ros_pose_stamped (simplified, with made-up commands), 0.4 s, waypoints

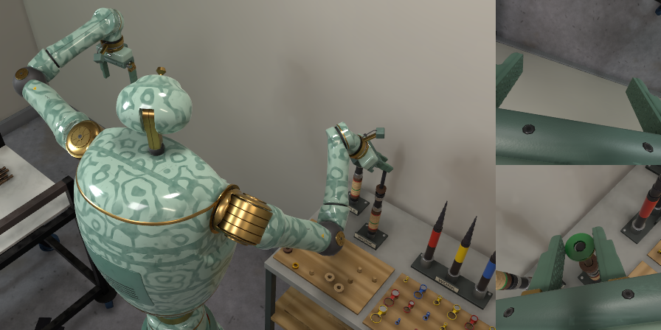R 596 -379 349, 54 -53 -65, -69 -72 1, 30. L 372 460 478, 0 0 -100, 0 100 0, 110. Base. Camera -656 -718 1536, 60 40 -69, 55 -84 -1
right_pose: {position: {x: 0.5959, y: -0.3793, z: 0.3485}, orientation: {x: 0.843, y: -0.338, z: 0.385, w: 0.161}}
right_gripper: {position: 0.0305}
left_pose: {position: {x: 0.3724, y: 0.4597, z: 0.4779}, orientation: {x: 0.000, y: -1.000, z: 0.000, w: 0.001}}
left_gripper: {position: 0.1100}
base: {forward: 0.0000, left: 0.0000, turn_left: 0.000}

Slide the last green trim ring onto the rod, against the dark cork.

right_pose: {position: {x: 0.5955, y: -0.3798, z: 0.3390}, orientation: {x: 0.844, y: -0.338, z: 0.385, w: 0.161}}
right_gripper: {position: 0.0208}
left_pose: {position: {x: 0.3723, y: 0.4595, z: 0.4780}, orientation: {x: 0.000, y: -1.000, z: 0.000, w: 0.000}}
base: {forward: 0.0000, left: -0.0001, turn_left: 0.000}
